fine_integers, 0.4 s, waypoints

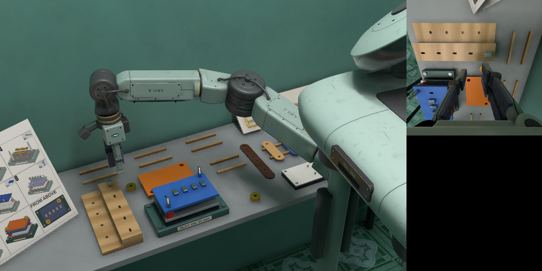R 610 513 912, -1 -1 -100, 99 13 -1, 31. Base. Camera -557 571 1774, 80 -21 -57, -29 -96 -5
61026,51272,91224,-20736,-23532,219,3101,0,0,0

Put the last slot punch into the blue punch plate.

64368,54840,86718,-20872,-23516,-42,3100,28,23,1
